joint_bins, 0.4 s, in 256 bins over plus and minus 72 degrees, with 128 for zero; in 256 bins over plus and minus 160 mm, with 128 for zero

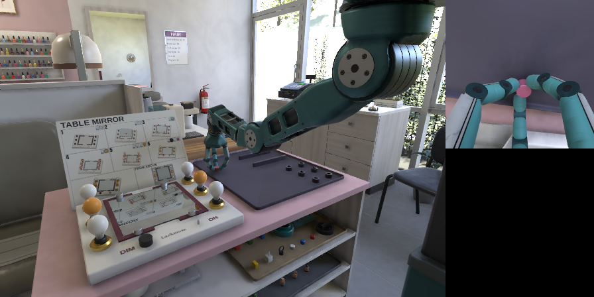R joints 1 52 51 -13 -65 -160, 699 -30 30, 0 0 -100, -94 33 0, 15, tips 0 -10 151, 16 9 152, -16 9 152. Torso joints 647. Base. Camera -174 456 427, 82 -49 -30, -52 -86 -2

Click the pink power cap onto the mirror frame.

123 124 160 128 100 125 0 128 128 128 128 128 128 128 128 128 128 128 128 128
